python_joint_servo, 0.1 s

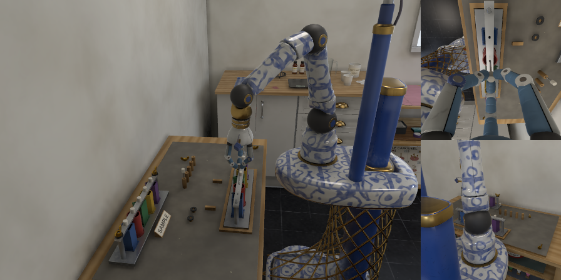R joints -45 11 -4 111 0 56 71, 363 261 1080, 3 0 -100, 86 -50 3, 9, tips 0 -12 146, 11 6 146, -11 7 146. Torso joints 589. Base. Camera 271 1263 1681, 17 -88 -45, -98 -17 -4
arm.servo_j([-0.779, 0.192, -0.063, 1.942, -0.007, 0.979, 1.247])
arm.gripper.move(0.009)
arm.move_thumb(0.000, -0.012, 0.146)
arm.move_index(0.011, 0.006, 0.146)
arm.move_middle(-0.011, 0.007, 0.146)
torso.move(0.589)
base.move(0.000, 0.000, 0.000)

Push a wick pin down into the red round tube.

arm.servo_j([-0.778, 0.206, -0.062, 1.955, -0.007, 0.952, 1.247])
arm.gripper.move(0.000)
arm.move_thumb(0.000, -0.001, 0.140)
arm.move_index(-0.004, -0.002, 0.137)
arm.move_middle(0.004, -0.002, 0.137)
